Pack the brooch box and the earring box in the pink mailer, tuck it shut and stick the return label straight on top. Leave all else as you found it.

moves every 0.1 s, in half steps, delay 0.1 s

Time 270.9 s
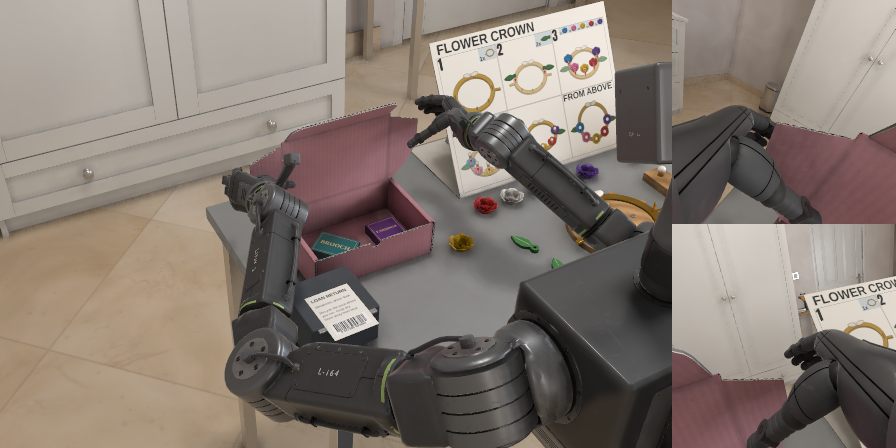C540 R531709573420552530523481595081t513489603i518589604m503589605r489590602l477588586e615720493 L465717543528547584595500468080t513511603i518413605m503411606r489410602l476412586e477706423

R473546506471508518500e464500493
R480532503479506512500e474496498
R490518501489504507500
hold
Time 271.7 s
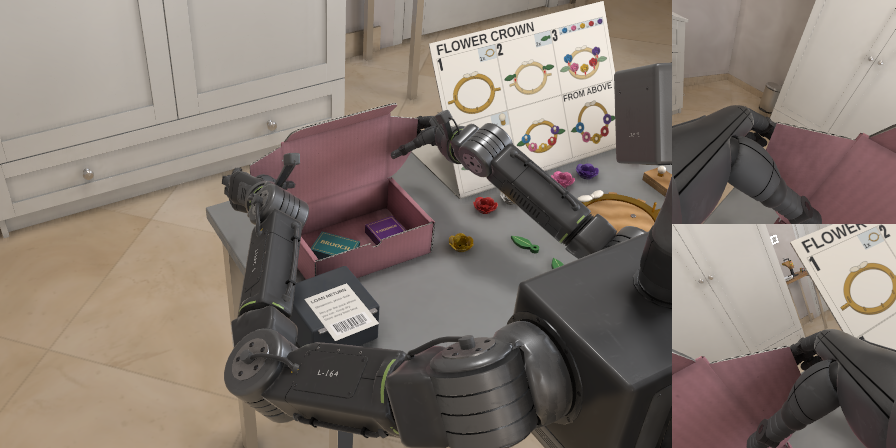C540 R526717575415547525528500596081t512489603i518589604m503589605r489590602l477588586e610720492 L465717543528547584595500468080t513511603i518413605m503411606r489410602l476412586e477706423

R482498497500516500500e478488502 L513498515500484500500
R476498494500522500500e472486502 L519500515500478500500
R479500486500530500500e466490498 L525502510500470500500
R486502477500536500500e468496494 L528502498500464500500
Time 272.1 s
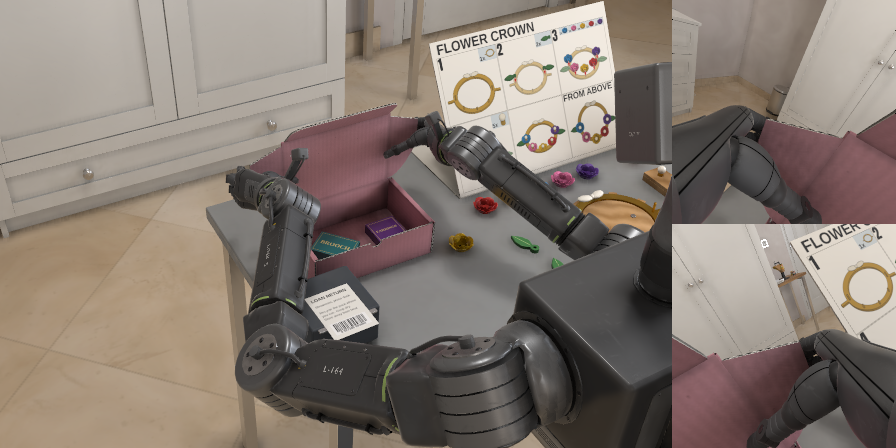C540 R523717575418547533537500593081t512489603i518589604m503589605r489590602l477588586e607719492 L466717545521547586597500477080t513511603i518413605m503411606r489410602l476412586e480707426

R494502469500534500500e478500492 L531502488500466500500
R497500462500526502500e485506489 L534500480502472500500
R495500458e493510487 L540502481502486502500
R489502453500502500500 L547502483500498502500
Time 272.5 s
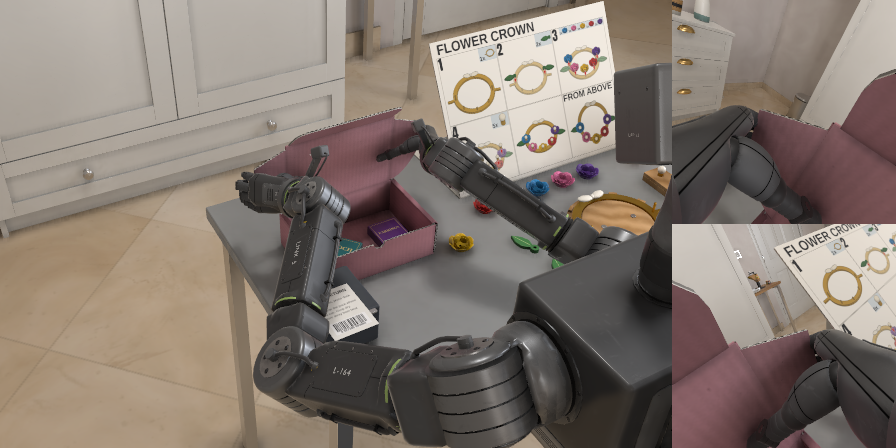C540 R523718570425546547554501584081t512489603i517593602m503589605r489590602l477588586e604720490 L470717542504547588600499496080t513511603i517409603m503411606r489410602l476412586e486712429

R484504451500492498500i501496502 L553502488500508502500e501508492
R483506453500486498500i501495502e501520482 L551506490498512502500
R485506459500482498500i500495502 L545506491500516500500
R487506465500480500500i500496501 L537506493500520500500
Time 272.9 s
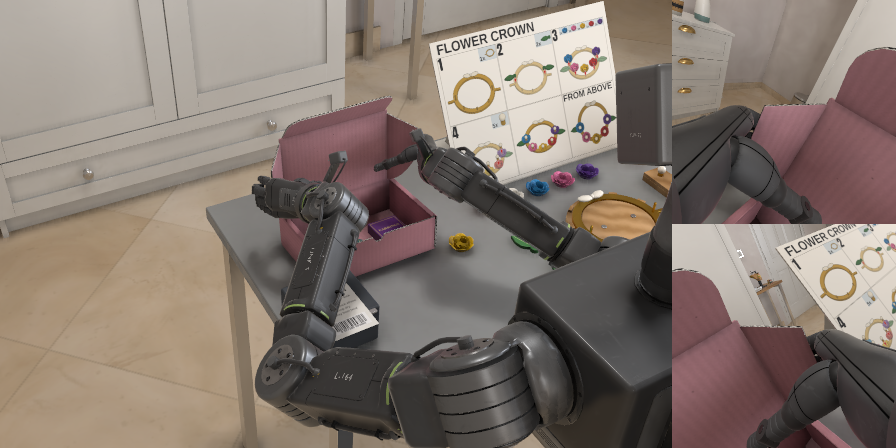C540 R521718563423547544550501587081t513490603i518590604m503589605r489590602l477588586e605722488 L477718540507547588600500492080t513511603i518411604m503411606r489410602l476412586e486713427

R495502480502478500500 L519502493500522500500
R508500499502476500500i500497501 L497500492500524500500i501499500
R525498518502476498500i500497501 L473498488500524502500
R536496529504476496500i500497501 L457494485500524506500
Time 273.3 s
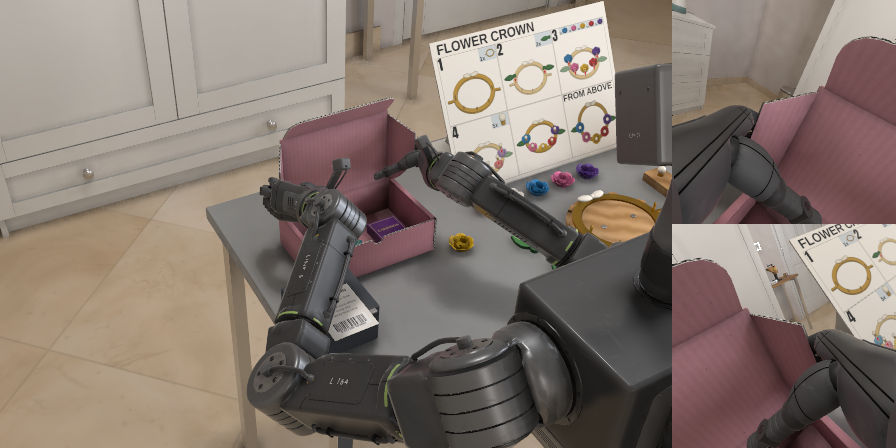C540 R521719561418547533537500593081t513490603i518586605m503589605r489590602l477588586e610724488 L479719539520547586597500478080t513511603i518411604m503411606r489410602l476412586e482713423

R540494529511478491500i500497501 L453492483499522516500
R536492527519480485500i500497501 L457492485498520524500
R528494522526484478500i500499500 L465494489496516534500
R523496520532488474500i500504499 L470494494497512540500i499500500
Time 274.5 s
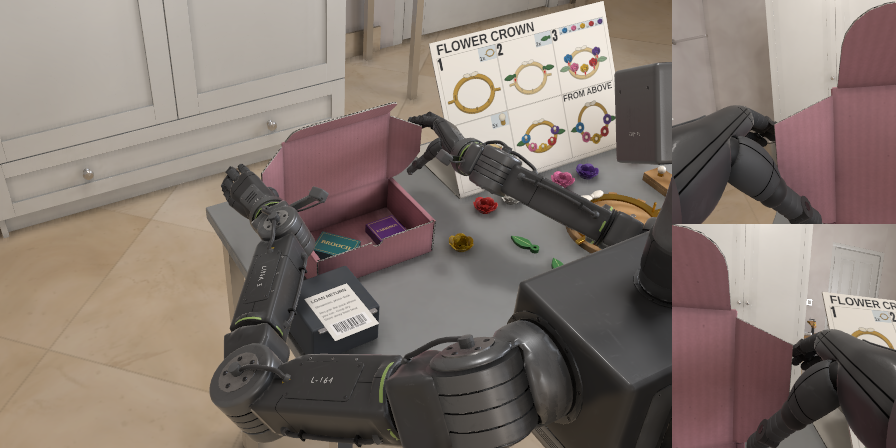C540 R531718572432560541506449586081t512489603i518589604m503589605r489590602l477588586e624718496 L464717537505561579574551456080t513511603i517411604m503411606r489410602l476412586e473706416

R515496517538490471500 L478496498496510548500
R515498517536490471500 L478498498497510546500
R515496517536490473500 L478498498499510546500
R513498517536490473500 L478498498499510546500e498496500
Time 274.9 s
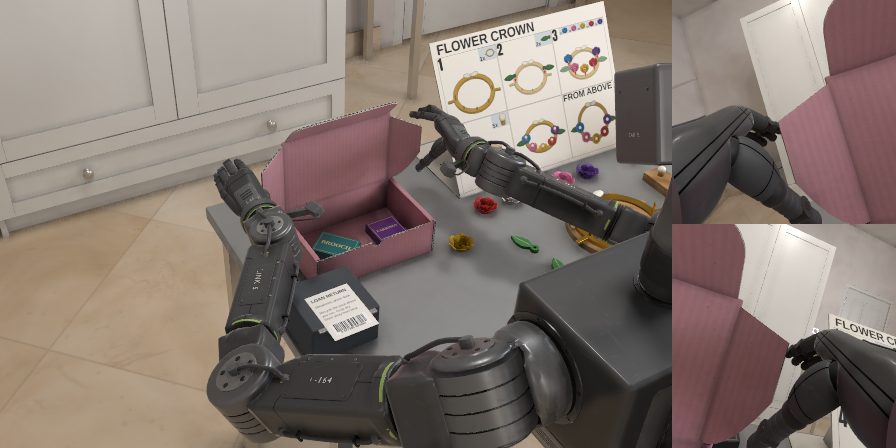C540 R534718575440562551492432573081t512489603i518589604m503589605r489590602l477588586e627716497 L460717537493562578555568451080t513511603i517411604m503411606r489410602l476412586e472706416

R515498517536490473500 L478498496497510546500e498498500
R515498517536490471500 L478496496497510546500e500498500
R515498517536490473500 L480498497497510546500e504506500
R513498515534490474500 L482498499497510542500
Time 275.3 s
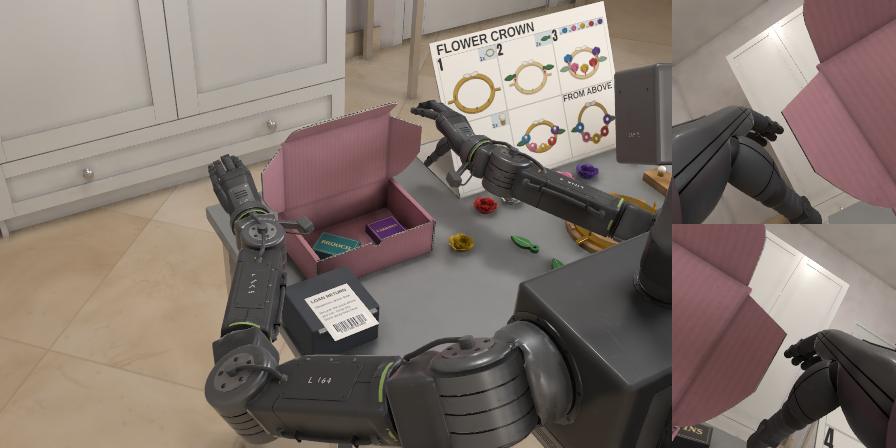C540 R536717579447559561474420554081t512489603i518589604m503589605r489590602l477588586e629714498 L455717537480559578529580447080t513511603i517411604m503411606r489410602l476412586e472706415

R511500511528492480500 L484498499498508534500
R509498509521494484500 L488498497498506526500
hold
hold
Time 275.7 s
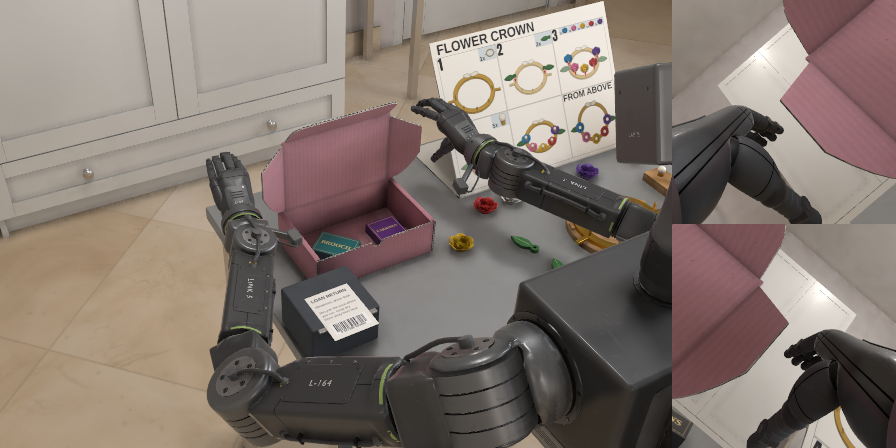C540 R538717581451556567463417542081t512489603i518589604m503589605r489590602l477588586e629714498 L453717537473556578513583445080t513511603i517411604m503411606r489410602l476412586e472707415

L500500498
hold
hold
hold
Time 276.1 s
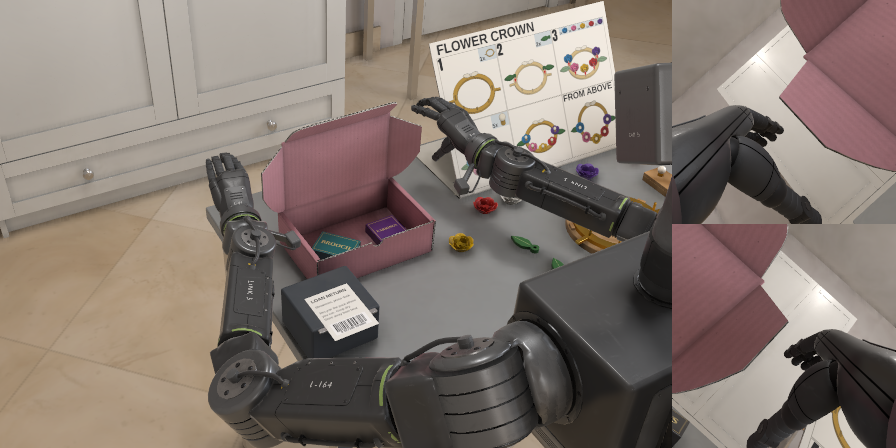C540 R538717582451556567463417542081t512489603i518589604m503589605r489590602l477588586e629714498 L453717537473556578513583445080t513511603i517411604m503411606r489410602l476412586e473707415

R496498500 L504496502
R492498501 L506496504500498500500
R484498503500498500500 L511496511
R478500502 L515498513
R476500494 L521498512500498500500
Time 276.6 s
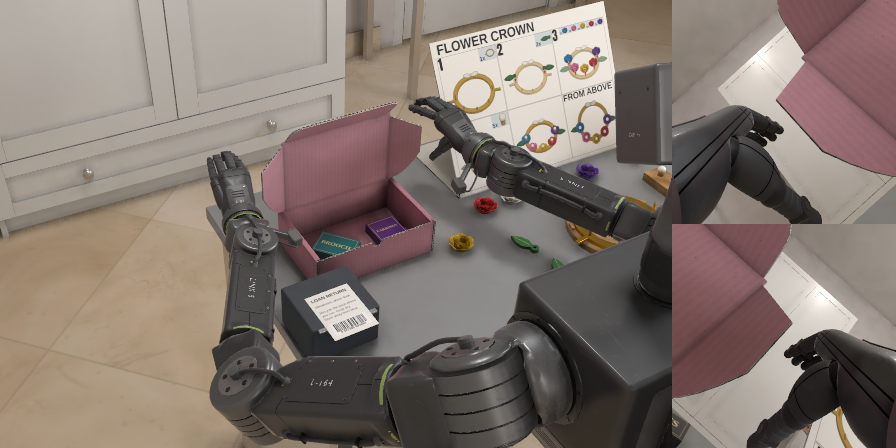C540 R536717582450556567462417541081t512489603i518589604m503589605r489590602l477588586e627714499 L454717538473556578513583445080t513511603i517411604m503411606r489410602l476412586e473707416

R481498487500498500500 L528500506
R486498475 L532498496
R488498467 L537498491
R489498461 L539498489
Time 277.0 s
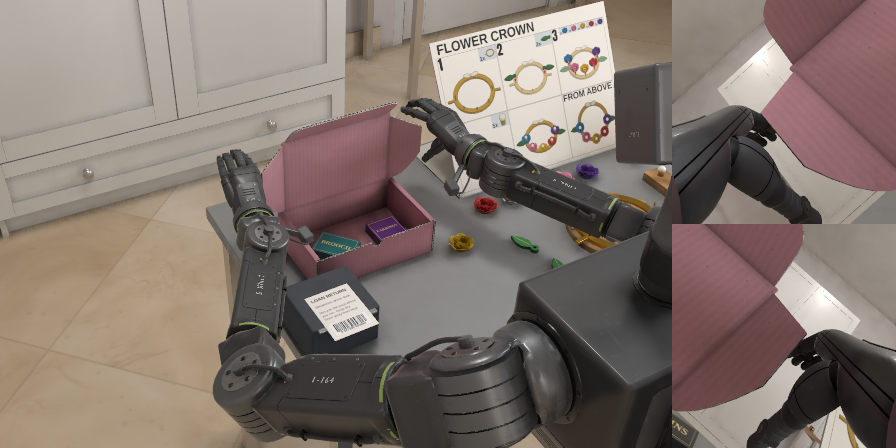C540 R533717580450556566462417541081t512489603i518589604m503589605r489590602l477588586e625714498 L458717539472556578514583446080t513511603i517411604m503411606r489410602l476412586e474707417

R487498461e504504496 L541500491
R483500463e498504498 L540500495
R480498466e492504497 L540500499
R478500470e486506497 L538500505
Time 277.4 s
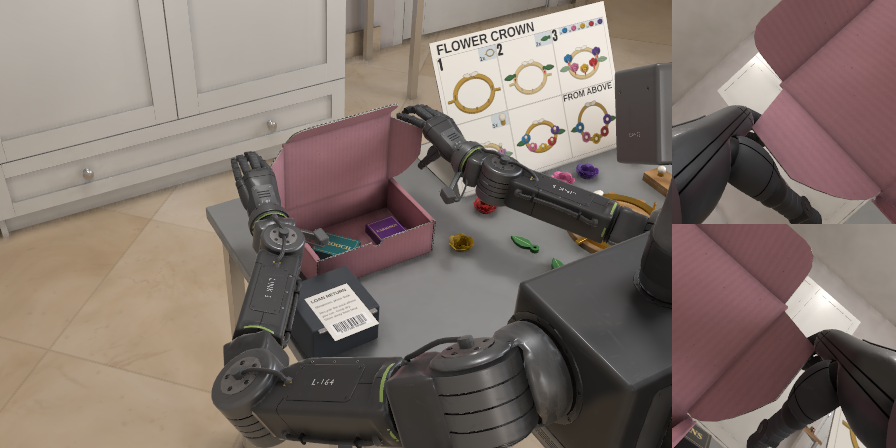C540 R530717573450556566462417541081t512489603i518589604m503589605r489590602l477588586e626715498 L465717538472556578514583446080t513511603i517411604m503411606r489410602l476412586e474708416

R476500474e482504497 L533500508
R473500480e480504497 L531500510i501500500
R473500482e478504496 L529500512
R477502482e480504497 L529500510
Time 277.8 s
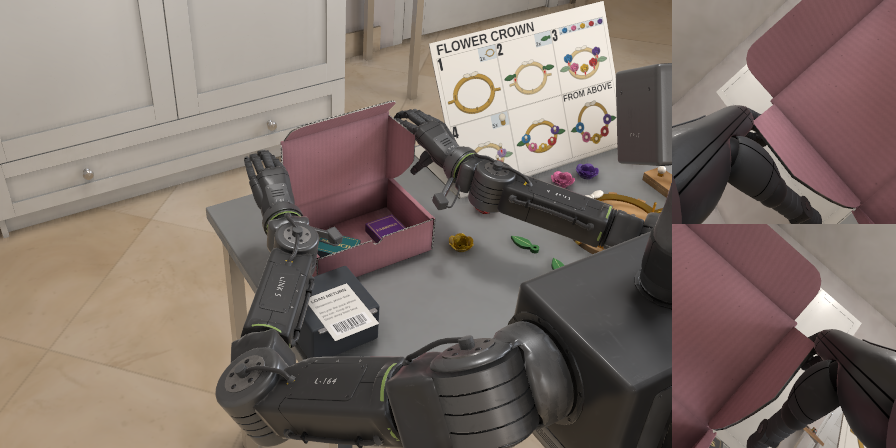C540 R527717570450556566462417541081t512489603i517589604m503589605r489590602l477588586e625716497 L469717539472556578514583446080t513511603i517411604m503411606r489410602l476412586e474709417

R481502481 L528502506500500502500
R490504475502500498500 L526504496500500504500i501500500
R500508470502498496500 L527508484
R509512465504496496500 L528512474498504506500
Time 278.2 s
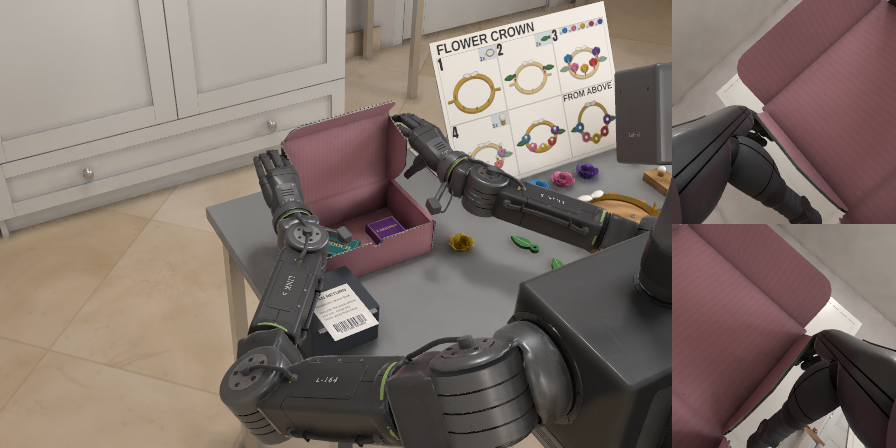C540 R524718567450556566463417541081t512489603i515589604m503589605r489590602l477588586e623717496 L473717539472556578514583446080t513511603i515411604m503411606r489410602l476412586e476709418

R515516461504494494500 L526516468
R517520461502494494500i504498501 L527520466496508506500i506501501e488504473
R517522463503492492500i505496502 L524524468496510506500i507502501e488500473
R515524465499486492500i506496502 L524526470494514504500i508502501e486496473
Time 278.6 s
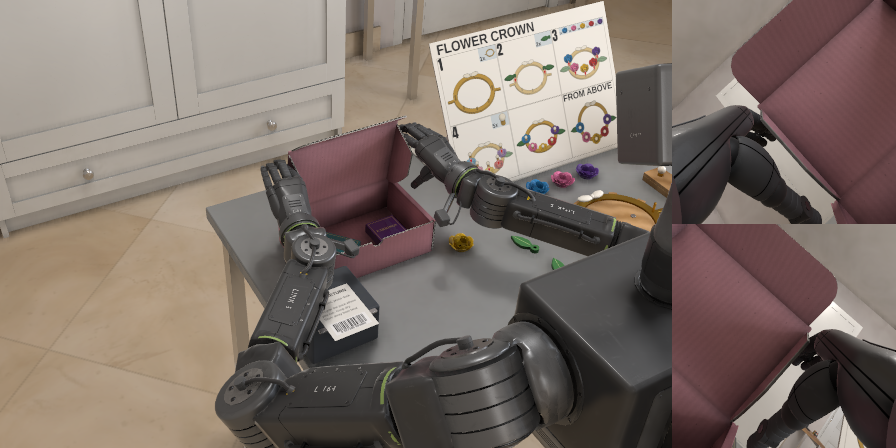C540 R527720562449555566461417539081t513489603i513592603m503589605r489590602l477588586e628719495 L476719534472555578512583446080t513511603i513409603m503410605r489410602l476412586e474711413

R514526469497480492500i507495502 L522528474492520501500i509504502e484494473
R510528473490470493500i507493502 L520526477488530497500e482488473
R508526477486462493500i508493503m501500500 L517526481486538493500i510506503e480482476
R506524476480460493500i509492503 L519526483481542487500i510509504e475472480
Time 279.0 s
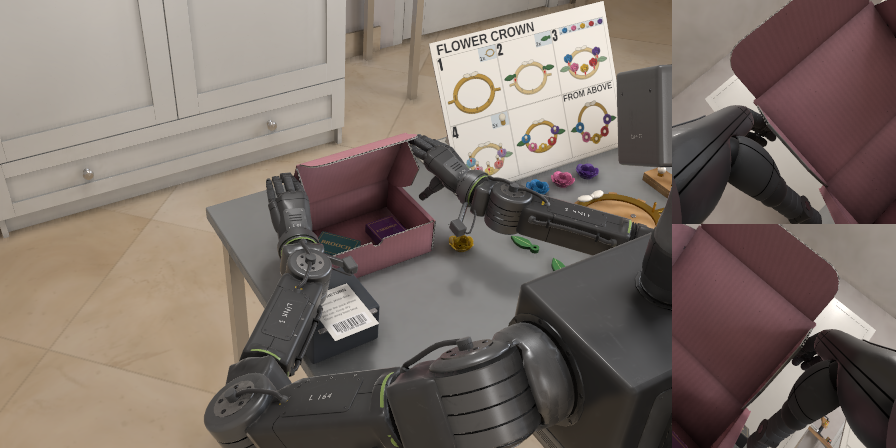C540 R530723557442559557454419537081t513490603i512592602m502589605r489590602l477588586e636717495 L478723528484558579506581442080t513511603i513405601m503410605r489410602l476412586e471710407

R506526474475460492500i510490504 L521528486477540482500i511511505e473460488
R504528472469464490500i511487504 L525530484473538480500i512512505e468444498
R504532468463466485500i511485505 L527532482470534478500i513514505e466428503
R504530466461472483500i511485505 L528532480464528477500i513512504e463412511
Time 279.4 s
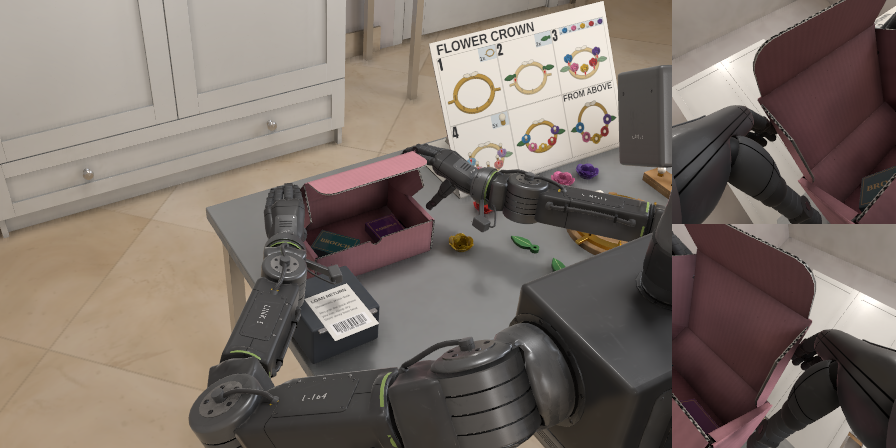C540 R531727552435566537446425538081t513490603i518586605m503590605r489590602l477588586e641711498 L481727525505566575503575434080t513511603i518412605m503410605r489410602l476412586e468706404

R516520471459482481500i504492502 L516520471462518475500i505506501e463398513
R520518471457488481500t502500500i503494501 L514516469462512475500i501501501
R518516475457492481500t501500500i501495501 L512514471462508473500i498500500
R515508485459496483500i499496500 L503506480464502475500i497498500
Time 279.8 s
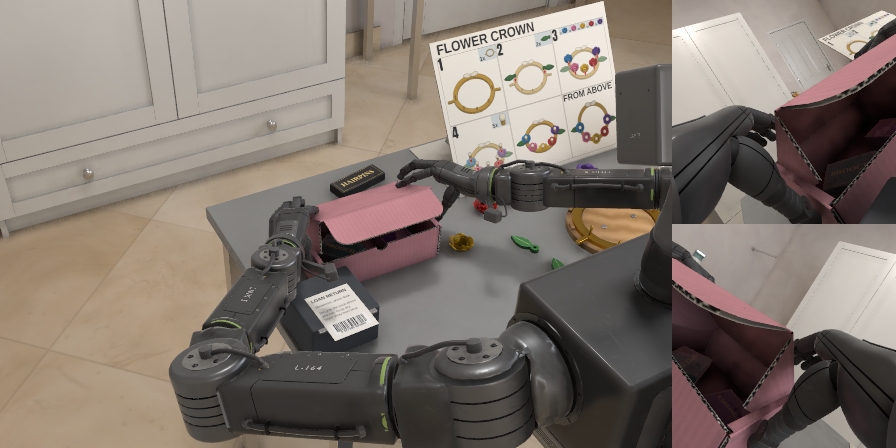C540 R533731547439579511434443549081t513490603i525580607m504590605r489590602l477588586e643692507 L485731520524579557505557418080t513511603i525417606m503411606r489410602l476412586e462689407

R512494497463502485500i498497500 L497490488470498476500i497498500
R509470509469506490500i497496501 L486468497476494478500i496497499
R507452519472510494500i496497501 L482450505482490479500i495496499
R506438523474512498500i496500500 L477438508486488479500
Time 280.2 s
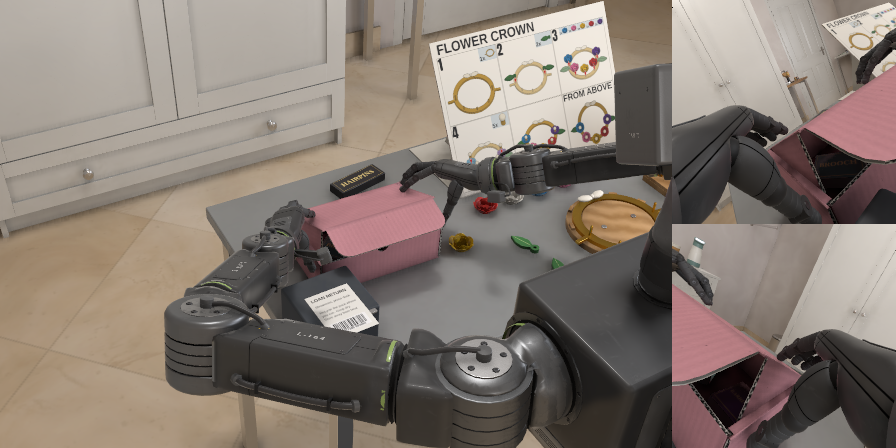C540 R535730547444583497432456559081t513490603i523579607m504590605r489590602l477588586e642681510 L485729519533583546512544411080t513511603i521415606m503411606r489410602l476412586e461678410

R508434525476514498500i497503499 L475434506485486481500
R509442521480514499500i496508498 L480442505489488483500i499497499
R509456515484510499500i497509498 L484456501491490487500
R506474506i498507498 L490474499
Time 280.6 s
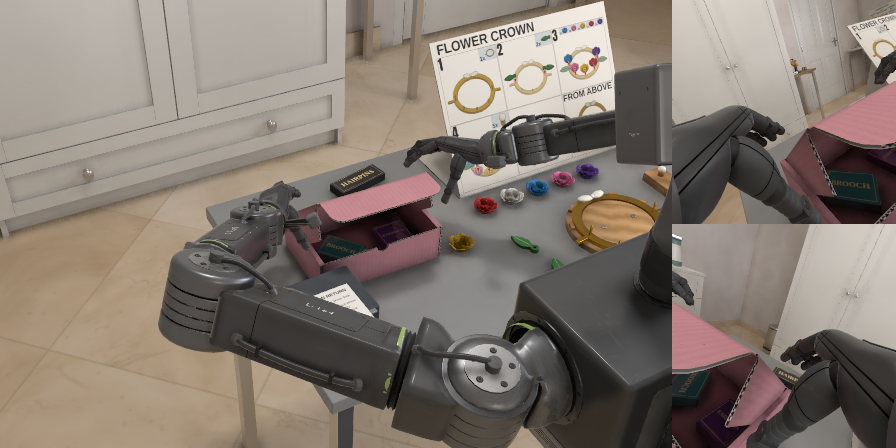C540 R536719550444582490437465570081t513490603i518586605m504590605r489590602l477588586e639663511 L481719520539582542524535409080t513511603i518411604m503411606r489410602l476412586e462661413

hold
L500494498498498500500
L502498498
L502498498
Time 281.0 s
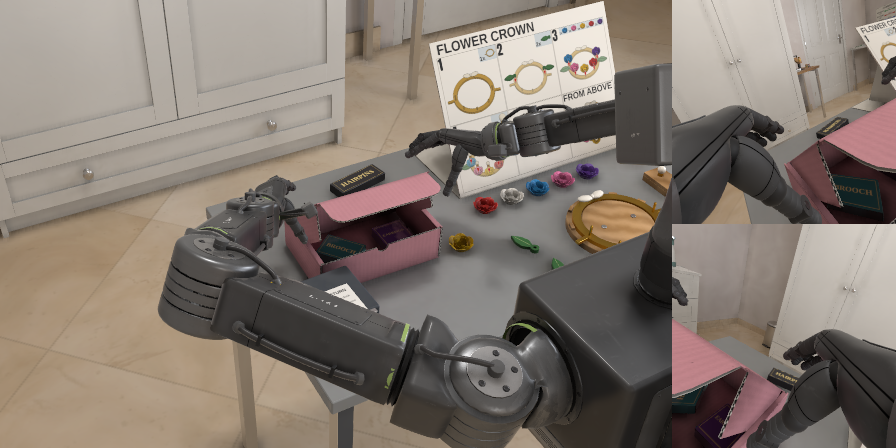C540 R536718551444582489438467571081t513490603i517586605m504590605r489590602l477588586e638660511 L480717520540582541526533409080t513511603i518411604m503411606r489410602l476412586e462659413

hold
hold
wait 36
R504484496498504500500t500510502i500495501m500495500r500495500l500497502 L497510508500502498500
R504466494496508498500i500489501m500489500r500489500l500492504 L495526520498506498500
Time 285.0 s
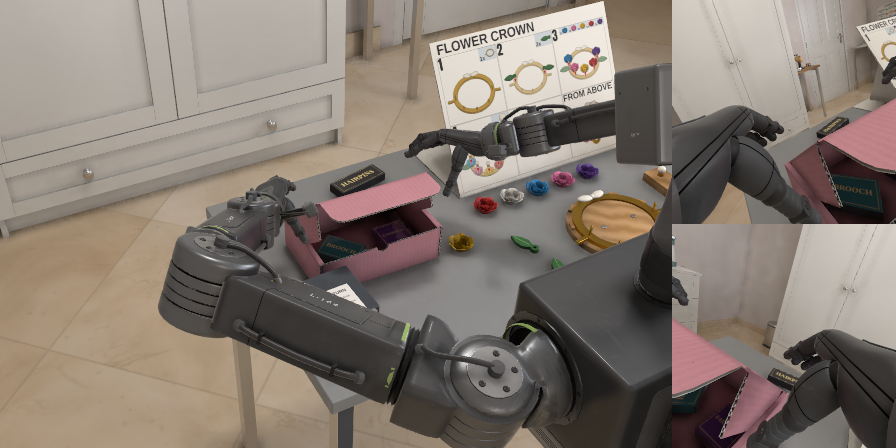C540 R536718551444582489438467571081t513490603i517588605m504589605r489590602l477588586e638660511 L480717520540582541526533409080t513511603i518411604m503411606r489410602l476412586e462659414

R501438486492514495500t500508501m500488500r500488500l500491505 L487550539496512494500
R494418475488518493500t500504500m500495500r500495500l500497502 L480572555495516492500
R475412460487522489500t500503500i500500499m500496500r500496500l500498501 L475588564493520489500
R454420446485524487500t500499500i500503500m500499500r500498500l500498501 L479592563495522490500
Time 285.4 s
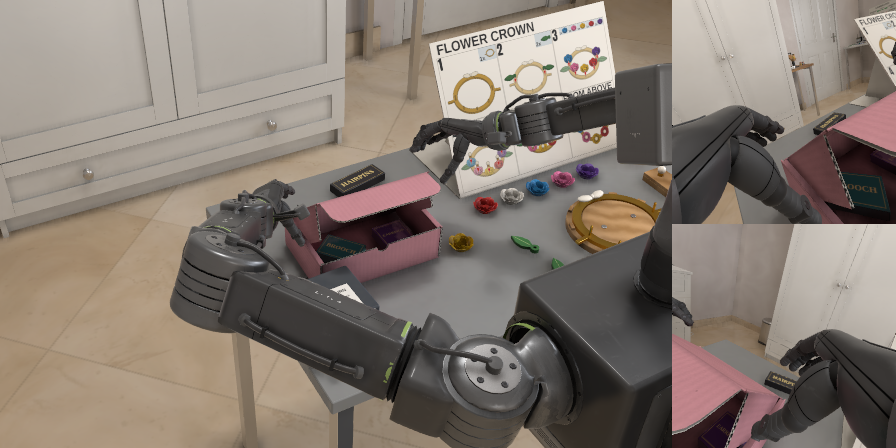C540 R536710549444582489442471576066t513499605i517576606m504578605r490579602l477580590e638652509 L478724526544582537522530407080t513511603i518411604m503411606r489410602l476412586e465664420

R429440433485522487500t500511501i500496500m500496500e427430481 L489578547497520490500
R411462425485520487500t500501500i500499500m500499500e422472492 L496560530499516492500
R402484421485518489500t500509500i500497500m500497500e419514506 L501536512498510496500
R400502420485516491500t501523497i500489500m500493499
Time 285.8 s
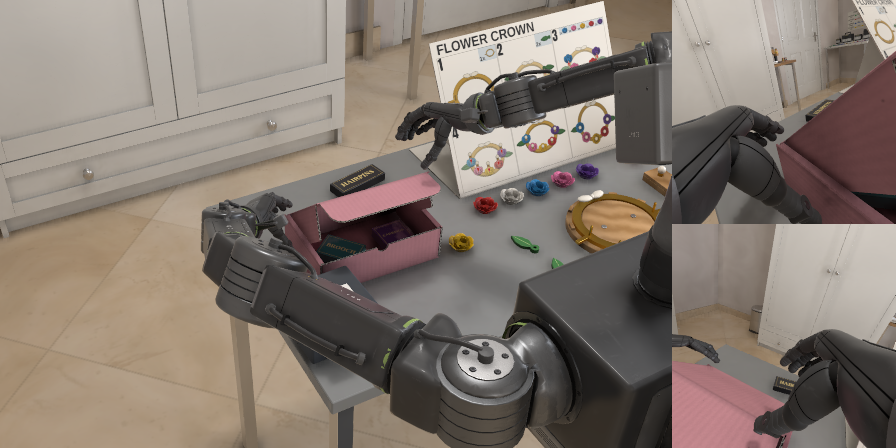C540 R524699539449585489452482586058t513505605i517575606m504576605r490577602l477578591e625640506 L476738535554579528512526404080t513511603i518411604m503411606r489410602l476412586e477681437

R403514423484516493500t500500499i501500500m500499500
R409520427486518495500t500491499i500503499m500503500
R426522440488516497500
R447518456492512499500e437512489
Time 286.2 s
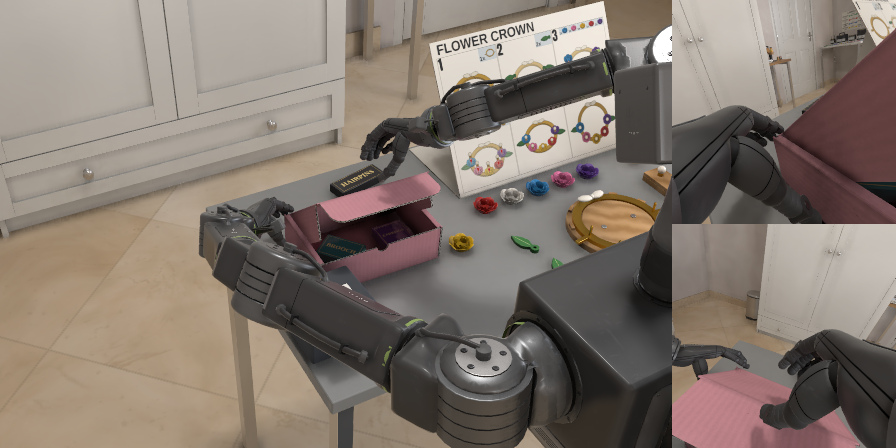C540 R510700528452587486459491591050t513510605i518573606m504574605r490577602l477578591e613642506 L476740535554579527510526404080t513511603i518411604m503411606r489410602l476412586e478682438

R472510474e463506491 L502496498
R489504487
hold
hold
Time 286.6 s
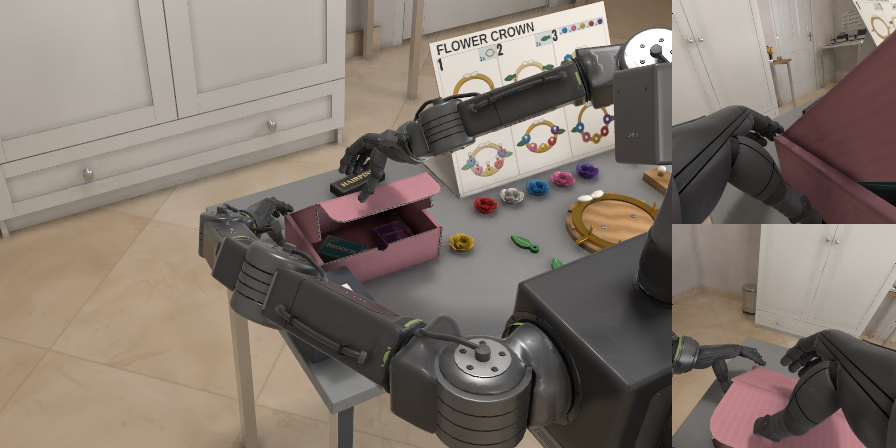C540 R503703522452586486463495593062t513502604i517576605m504576605r490577602l477578591e605644505 L476740535554580527510526404080t513511603i518411604m503411606r489410602l476412586e478682438

hold
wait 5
R502504498 L506498494
R502512498 L508500495
R502524496502500502500 L513500493
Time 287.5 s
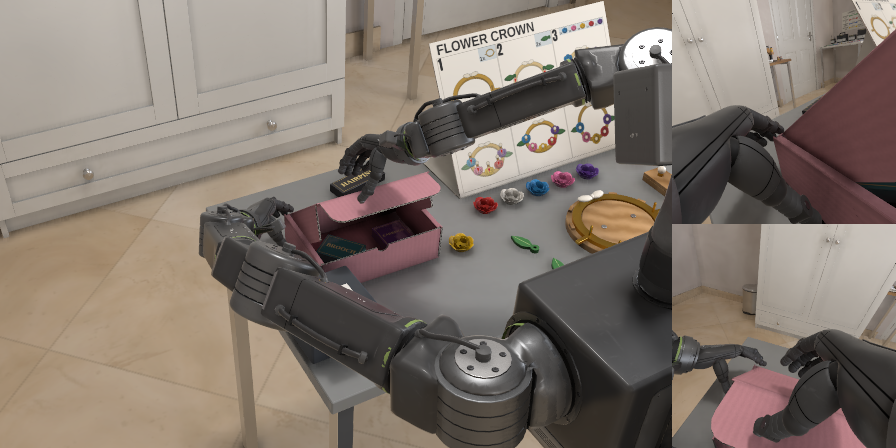C540 R503703522451586486463495593062t513502604i517576605m504576605r490577602l477578591e605644505 L476740535554580527510526404080t513511603i518411604m503411606r489410602l476412586e478682438

R505536492506500504500 L517502491
R509544487512500507500 L517502491
R511548483517500509500 L515502493
R512548479521500510500t499500500e503548514
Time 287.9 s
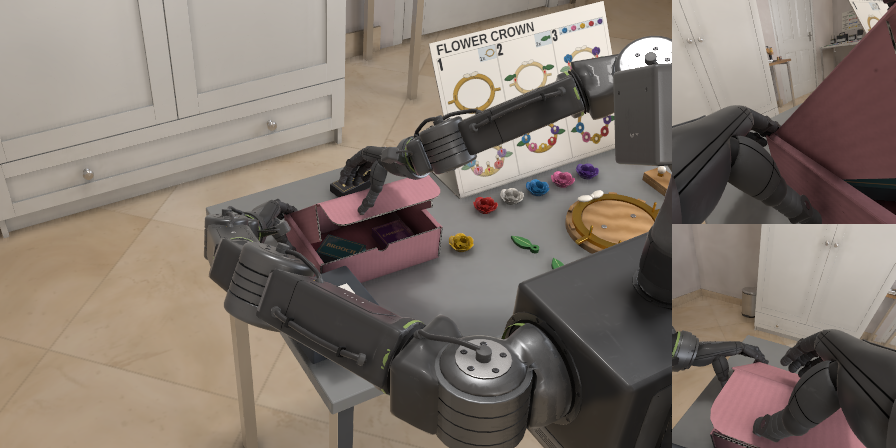C540 R504710521449585490464489592062t513502604i517576605m504576605r490577602l477578591e606649507 L478740534554580527511526404080t513511603i518410604m503411606r489410602l476412586e476680436

R511548481525502512500e497550512
R507548484525502514500 L504500496i500502501
R505548492527500514500
R498538504525500514500
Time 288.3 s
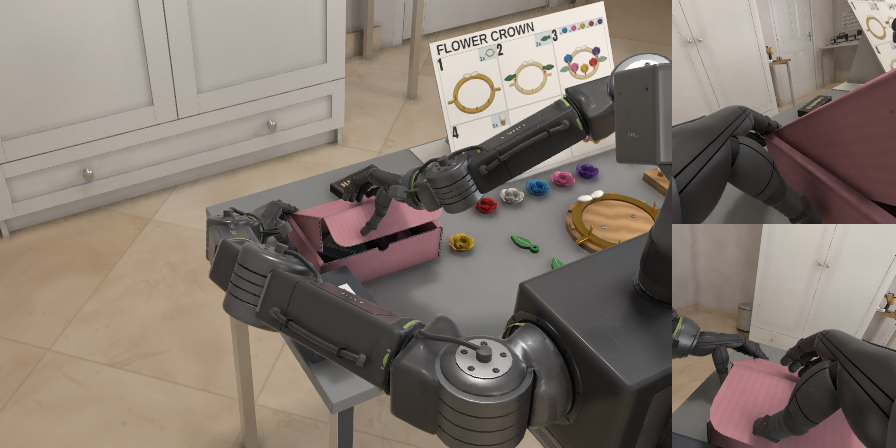C540 R505717519444583501465476591062t513501604i517576605m504576605r490577602l477578591e606655508 L479740534554579527511526404080t513511603i518409604m503411606r489410602l476412586e476680436

R493528516521500512500t499501501 Li500503501
R488514523t498502501
R486504529t499504501 Li500504501
R486502529500500500500e490504497
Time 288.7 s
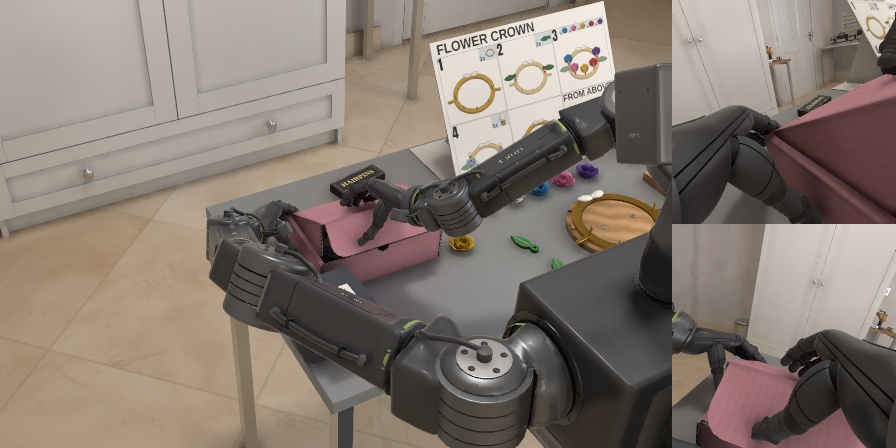C540 R503721522440579509466465587066t513498604i517576605m504576605r490577602l477578591e605663509 L479741534554579527511526404080t513511603i517410604m503411606r489410602l476412586e476680436

R488506527496500500500t499508501e490504497
R493514520t500509501e490506497 Li501505502
R495520512t500511501 Li502505502
R500520506502502500500
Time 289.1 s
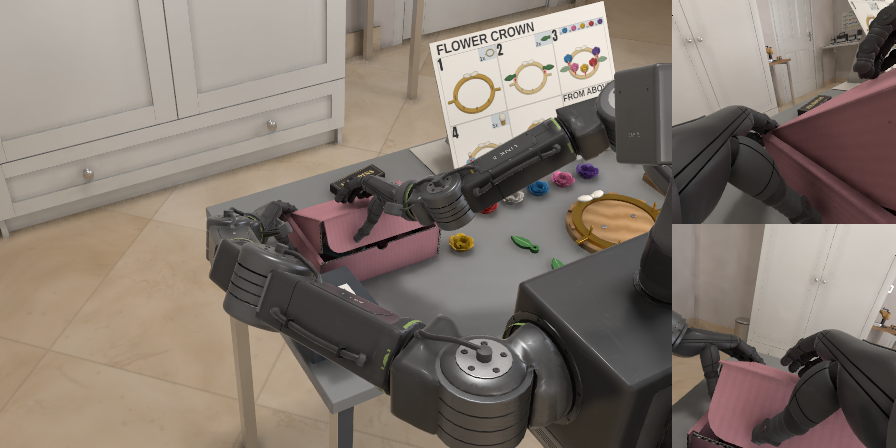C540 R501723525440580507466466588065t512499604i517576605m504576605r490577602l477578591e604664509 L479741534554579527511526404080t513511603i517409603m503411606r489410602l476412586e476680436

R500518500504502500500t500510500 Li502506502
Rt500506501i500496501m500499500l500496501 Li502507502
R500506500504500502500t500507501i500494501m500498500l500494501
Rl500496501 Li502507502
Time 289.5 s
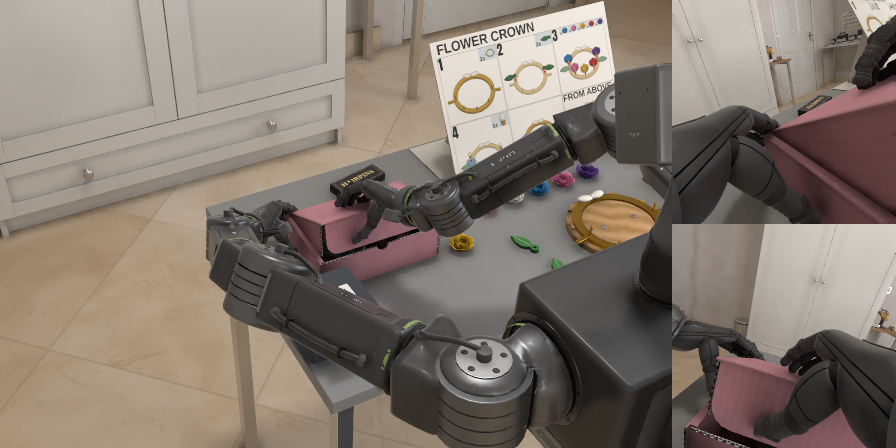C540 R501725525440580509466465587062t512501605i517574605m504576605r490578602l477577591e603665509 L478741534554579527511526404080t513511603i517410603m503411606r489410602l476412586e476680436

Ri500497500
Rl500497501 Li501508502
Rl500498501 Li501509503
R502504500t501505500i500501500 Li501510503
